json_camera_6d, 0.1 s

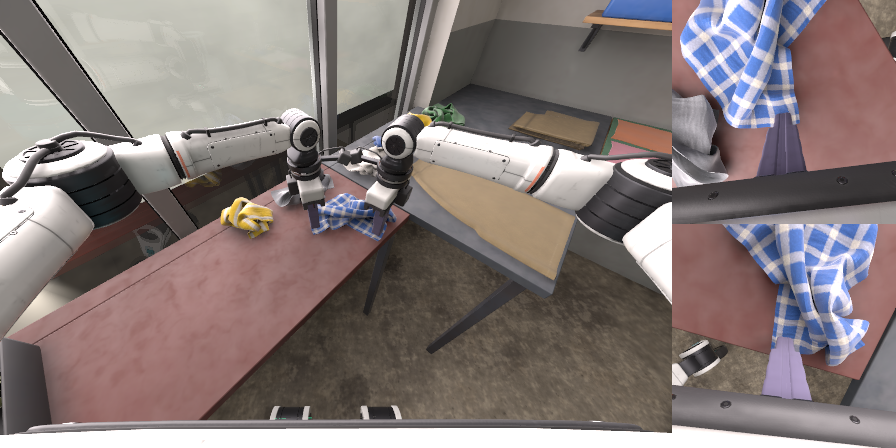R 110 14 591, -3 64 76, 57 -61 54, 0. L -58 -3 606, 4 65 76, 26 73 -64, 0. Base. Head 0 49. Camera 1277, 0 -66 -75
{"right": {"position": [0.110, 0.014, 0.591], "rotation": [-0.818, -0.455, 0.351, 0.574, -0.615, 0.541], "gripper": 0.000}, "left": {"position": [-0.058, -0.003, 0.606], "rotation": [0.966, -0.217, 0.142, 0.257, 0.726, -0.638], "gripper": 0.000}, "base": [0.000, 0.000, 0.000], "head": [-0.003, 0.851]}

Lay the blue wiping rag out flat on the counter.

{"right": {"position": [0.109, 0.008, 0.584], "rotation": [-0.818, -0.455, 0.350, 0.574, -0.615, 0.541], "gripper": 0.000}, "left": {"position": [-0.058, -0.010, 0.599], "rotation": [0.966, -0.218, 0.141, 0.257, 0.726, -0.638], "gripper": 0.000}, "base": [0.000, 0.000, 0.000], "head": [-0.003, 0.851]}
